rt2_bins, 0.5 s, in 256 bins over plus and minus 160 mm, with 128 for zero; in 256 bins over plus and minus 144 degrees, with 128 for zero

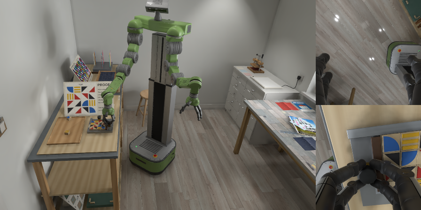R 596 -53 55, 0 0 -100, 57 -82 0, 4, tips 19 -11 147, 18 10 146, -18 9 146, -18 -11 147. L 346 533 244, 0 0 -100, 0 -100 0, 126, tips 18 74 147, 18 -74 147, -18 -74 147, -18 74 147. Base. Camera 1626 1038 1094, -74 -45 -50, -55 83 5

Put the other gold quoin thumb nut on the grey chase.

0 126 128 129 128 128 128 251 128 128 128 128 128 128 128 128 128 128 128 128 128 128 128 128 128 128 0 128 128 128 128 128 128 128 128 128 128 128 128 128 128 128
